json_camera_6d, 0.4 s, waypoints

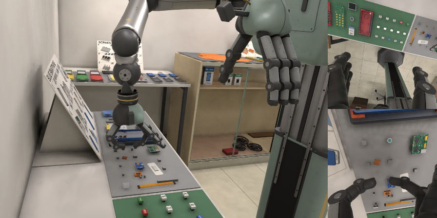R -105 120 832, -1 95 32, 96 -8 28, 23, tips 0 -21 129, 23 102 129, 0 19 131, -23 100 132. L 155 -45 491, -9 95 30, -44 -31 84, 126, tips 0 76 145, 23 -74 147, 0 -74 147, -23 -74 147. Base. Camera 1282, 9 -95 -30
{"right": {"position": [-0.105, 0.120, 0.832], "rotation": [-0.289, -0.306, 0.907, 0.957, -0.082, 0.278], "gripper": 0.023, "thumb": [0.000, -0.021, 0.129], "index": [0.023, 0.102, 0.129], "middle": [0.000, 0.019, 0.131], "ring": [-0.023, 0.100, 0.132]}, "left": {"position": [0.155, -0.045, 0.491], "rotation": [-0.892, 0.063, -0.448, -0.444, -0.307, 0.842], "gripper": 0.126, "thumb": [0.000, 0.076, 0.145], "index": [0.023, -0.074, 0.147], "middle": [0.000, -0.074, 0.147], "ring": [-0.023, -0.074, 0.147]}, "base": [0.000, 0.000, 0.000]}

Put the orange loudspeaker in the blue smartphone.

{"right": {"position": [-0.069, 0.156, 0.764], "rotation": [-0.280, -0.319, 0.906, 0.956, -0.006, 0.293], "gripper": 0.022, "thumb": [0.000, -0.021, 0.129], "index": [0.023, 0.102, 0.129], "middle": [0.000, 0.020, 0.131], "ring": [-0.023, 0.104, 0.128]}, "left": {"position": [0.155, -0.045, 0.490], "rotation": [-0.892, 0.061, -0.448, -0.444, -0.308, 0.841], "gripper": 0.126, "thumb": [0.000, 0.076, 0.145], "index": [0.023, -0.074, 0.147], "middle": [0.000, -0.074, 0.147], "ring": [-0.023, -0.074, 0.147]}, "base": [0.000, 0.000, 0.000]}
